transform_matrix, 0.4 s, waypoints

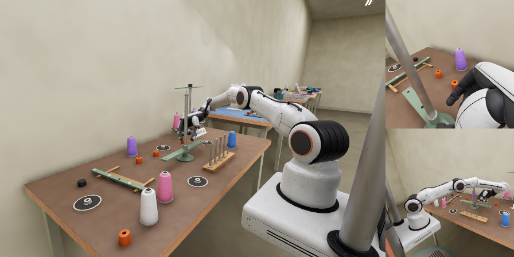R 701 -149 109, -41 57 -71, 82 57 -1, 23, tips 22 35 177, 22 97 178, 9 62 105, -14 57 94, -31 55 85. Base. Camera -11 640 458, 62 -73 -27, -76 -65 3
matrix: -0.402 0.821 -0.406 0.701 0.589 0.571 0.571 -0.149 0.701 -0.010 -0.713 0.109; gripper: 0.023; thumb: 0.022 0.035 0.177; index: 0.022 0.097 0.178; middle: 0.009 0.062 0.105; ring: -0.014 0.057 0.094; little: -0.031 0.055 0.085
base: 0.000 0.000 0.000

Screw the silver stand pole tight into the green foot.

matrix: -0.406 0.821 -0.402 0.684 0.582 0.571 0.579 -0.120 0.704 0.001 -0.710 0.093; gripper: 0.024; index: 0.021 0.098 0.178; middle: 0.008 0.062 0.105; little: -0.030 0.055 0.085
